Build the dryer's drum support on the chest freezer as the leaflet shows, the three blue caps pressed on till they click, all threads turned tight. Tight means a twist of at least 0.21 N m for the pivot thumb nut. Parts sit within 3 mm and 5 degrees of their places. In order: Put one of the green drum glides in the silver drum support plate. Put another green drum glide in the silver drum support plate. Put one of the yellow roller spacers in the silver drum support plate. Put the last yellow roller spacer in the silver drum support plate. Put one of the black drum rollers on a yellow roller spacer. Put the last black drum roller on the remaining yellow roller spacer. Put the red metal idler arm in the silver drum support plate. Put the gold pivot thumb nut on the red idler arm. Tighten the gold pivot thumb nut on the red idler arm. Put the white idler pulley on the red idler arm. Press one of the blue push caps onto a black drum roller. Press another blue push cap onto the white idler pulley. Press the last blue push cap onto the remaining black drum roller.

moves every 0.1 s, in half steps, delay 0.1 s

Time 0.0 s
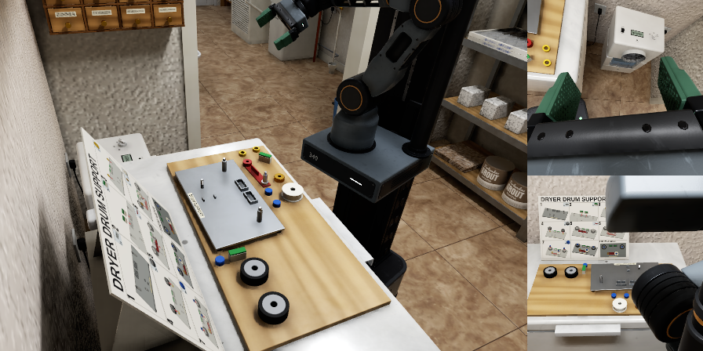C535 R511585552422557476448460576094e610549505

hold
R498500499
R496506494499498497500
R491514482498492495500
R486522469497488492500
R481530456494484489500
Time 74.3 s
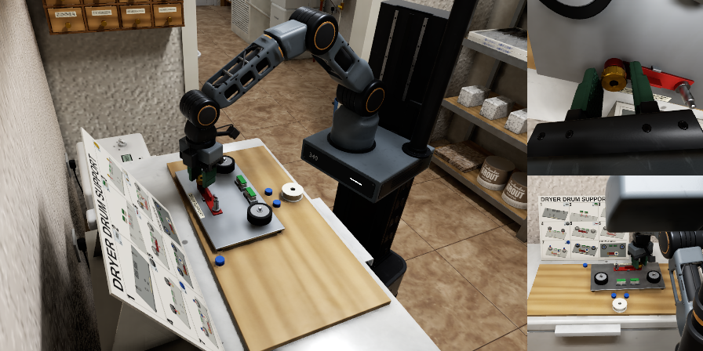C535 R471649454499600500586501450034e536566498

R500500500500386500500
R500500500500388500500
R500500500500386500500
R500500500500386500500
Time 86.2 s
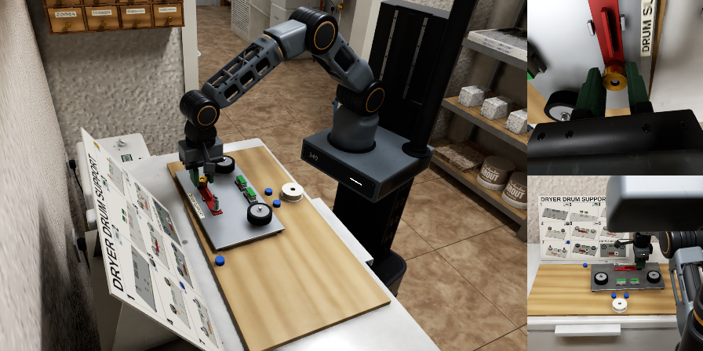C535 R471649454499600500407499463027e535566498

R501500498500606500500
R501500498500606500500
R501500498500608500500
R501500498498600499500
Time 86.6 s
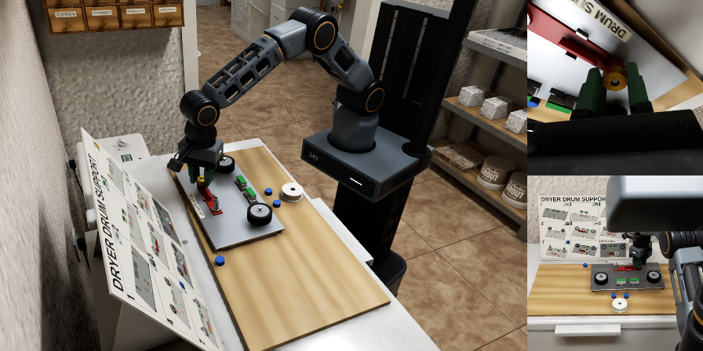C535 R471649454499600500408499540027e535566498

R501500498498562499500
R501500498500524500500
hold
hold
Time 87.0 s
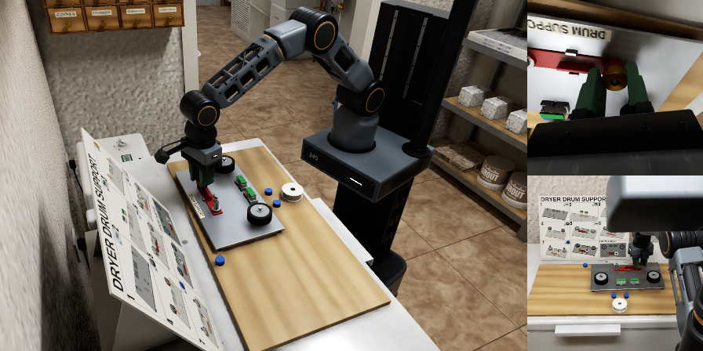C535 R471649454499600500430499571027e536566498

R501500498500498500510
R501500498500498500508
hold
hold
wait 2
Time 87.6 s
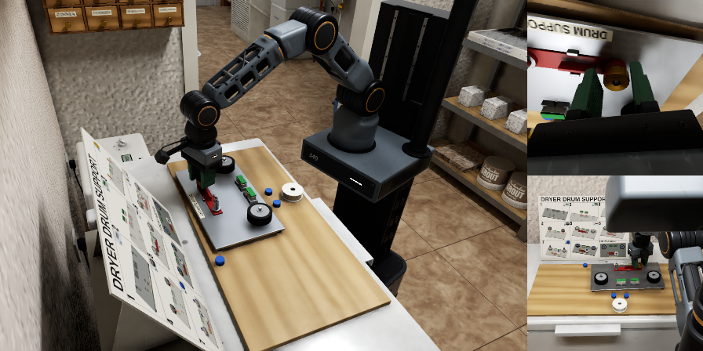C535 R471649454499600500429499571035e536566498

R500500500500492500500
R500498500500454500500
R500498500500412500500
R500498500500390500500
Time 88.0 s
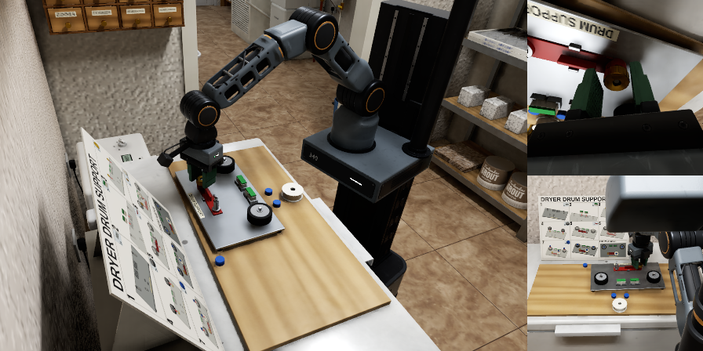C535 R471649454499600500415499553035e536566498

R500500500500386500500
R499500502500386500500
R499500502500386500500
R500500500500386500500
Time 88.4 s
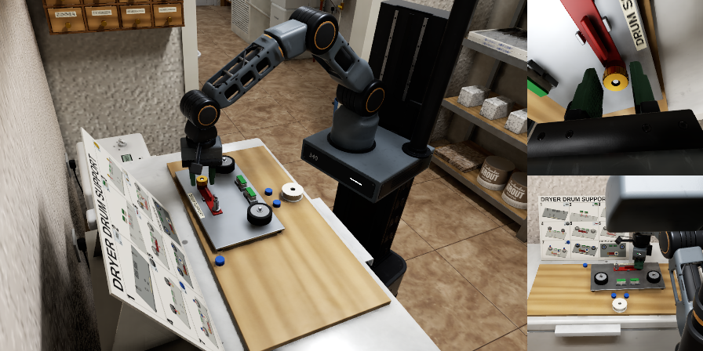C535 R471649454499600500404499471035e536565498

R500500500500386500500
R500500500500386500500
R500500500500386500500
R500500500500386500500
